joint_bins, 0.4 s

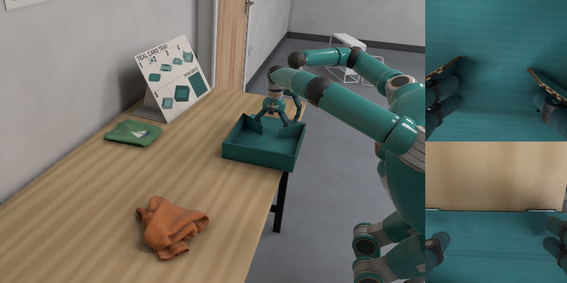R joints 98 87 -58 108 97 -85 -133, 523 -288 835, 10 10 -99, -100 1 -10, 95, tips 0 -56 146, 12 55 147, -12 56 148. L joints 141 10 -106 47 -55 78 58, 549 -148 819, -1 0 -100, 100 -2 -1, 74, tips 0 46 145, 12 -45 146, -12 -45 146. Torso joints 322. Base. Camera 383 1286 1548, 24 -84 -48, -96 -29 3

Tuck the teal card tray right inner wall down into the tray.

123 142 131 160 114 140 142 161 128 132 128 128 123 128 128 120 128 128 128 128 128 128 128 128 150 128 128 128 128 128 128 128 128 128 128 128 128 128
